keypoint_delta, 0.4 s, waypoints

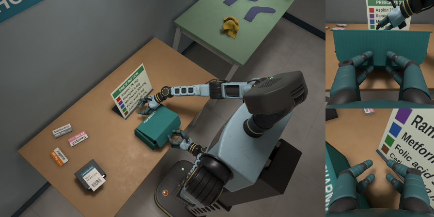R -3 1239 653, -71 67 -22, -30 1 95, 28, tips 18 -22 131, 19 22 131, -19 22 131, -19 -20 130. L 191 1220 481, -74 32 60, 63 0 78, 26, tips 18 21 131, 19 -22 131, -19 -22 131, -19 22 131. Base. Camera 2105, 10 88 47, 99 -11 0

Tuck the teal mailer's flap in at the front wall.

R501501498499500506502500498t500500500i500500500m500501500r500494501 L486468512508517499502517491t500503501i500499500m500500501r500501499 B500500500
